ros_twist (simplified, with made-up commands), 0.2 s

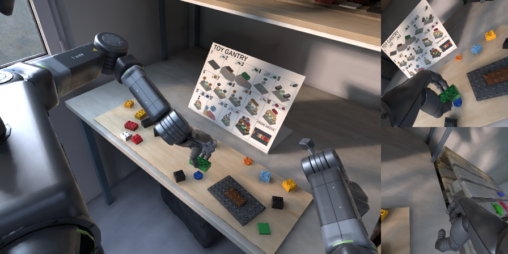R 619 -214 89, 1 0 -100, 89 -45 1, 26, tips 16 18 106, 16 75 107, 6 44 74, -10 40 66, -22 39 60. L 432 137 81, 0 0 -100, -95 -30 0, 26, tips 15 -25 124, 24 -66 125, 6 -66 125, -10 -42 56, -22 -42 51. Base. Camera 73 -343 705, 43 64 -63, 83 -56 0

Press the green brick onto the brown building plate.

right_twist: {linear: {x: 0.000, y: 0.000, z: 0.000}, angular: {x: 0.00, y: 0.00, z: 0.00}}
right_gripper: {position: 0.026}
right_thumb: {thumb_x: 0.000, thumb_y: 0.000, thumb_z: 0.000}
right_index: {index_x: 0.000, index_y: 0.000, index_z: 0.000}
right_middle: {middle_x: 0.000, middle_y: 0.000, middle_z: 0.000}
right_ring: {ring_x: 0.000, ring_y: 0.000, ring_z: 0.000}
right_little: {little_x: 0.000, little_y: 0.000, little_z: 0.000}
left_twist: {linear: {x: 0.061, y: -0.229, z: -0.006}, angular: {x: -0.01, y: -0.01, z: -0.44}}
left_gripper: {position: 0.012}
left_thumb: {thumb_x: 0.000, thumb_y: 0.000, thumb_z: 0.000}
left_index: {index_x: 0.000, index_y: 0.000, index_z: 0.000}
left_middle: {middle_x: 0.000, middle_y: 0.000, middle_z: 0.000}
left_ring: {ring_x: 0.000, ring_y: 0.000, ring_z: 0.000}
left_little: {little_x: 0.000, little_y: 0.000, little_z: 0.000}
cmd_vel: {linear: {x: 0.000, y: 0.000}, angular: {z: 0.00}}
